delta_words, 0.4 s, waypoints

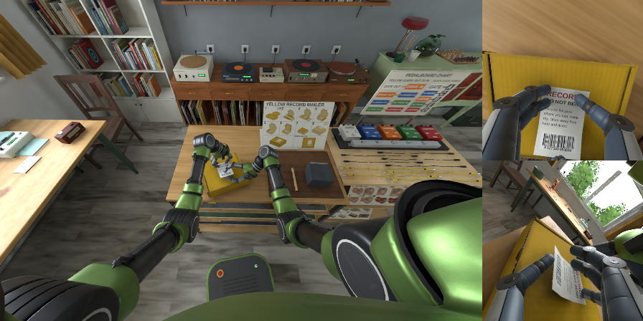R -69 727 442, -97 25 -1, -21 -78 59, 23, tips 0 -21 146, 12 19 147, -12 19 146. L -109 749 528, -6 99 9, 93 2 37, 35, tips 0 27 145, 12 -26 147, -12 -25 147. Base. Head -10 54. Camera 834, 0 81 59, 100 0 0

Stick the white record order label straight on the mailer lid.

R right 6 near 10 tipleft 1 open 1t500500500i500500500m500500500 L down 8 tipleft 1 open 11t500509502i500499500m500497501 B500500500
